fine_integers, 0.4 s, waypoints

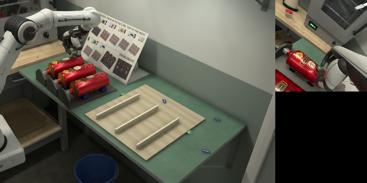R 638 332 106, -1 -1 -100, -17 99 -1, 7, tips 24 47 154, 25 86 156, 9 64 91, -14 60 81, -31 59 74. Base. Camera -87 -1138 949, 53 65 -55, 80 -60 7
63765,33182,10595,2672,-31232,154,675,2444,4690,15415,2508,8630,15628,924,6359,9128,-1435,6046,8093,-3080,5872,7356,0,0,0

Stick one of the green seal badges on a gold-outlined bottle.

63798,33154,10603,2654,-31255,135,346,2446,4867,15346,2545,8413,15484,924,6259,9528,-1428,5925,8483,-2966,5766,7705,-3,11,-1
